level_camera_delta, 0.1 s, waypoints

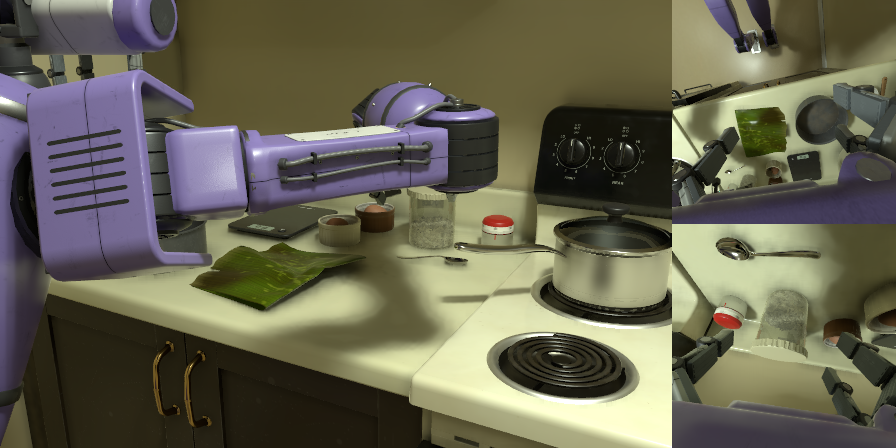R 156 333 1286, 36 71 61, -86 0 51, 128. L -359 110 1069, 0 100 0, -86 0 52, 128. Camera 452, -1 29 96, 100 2 0

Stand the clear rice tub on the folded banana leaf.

R516531527499500500500 L500500500
